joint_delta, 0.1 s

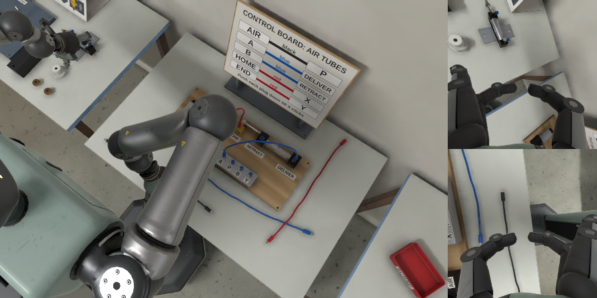R joints 102 -4 -121 130 -70 8 41, 248 -96 145, -10 -37 -92, -99 7 8, 17, tips 0 -18 129, 23 100 132, 0 16 130, -23 99 132. L joints 78 87 -82 130 -74 -36 -74, 474 472 240, 50 28 -82, 83 -43 36, 17, tips 0 18 129, 23 -95 135, 0 -16 131, -23 -95 135. Torso joints 878. Base. Camera 225 -345 1182, 24 19 -95, 59 -81 -1

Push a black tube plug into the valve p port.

R501511494505503493493499t500500500i500504496m500500500r500504496 L503486502502481496518500t500500500i500496496m500500500r500496496 B512465498
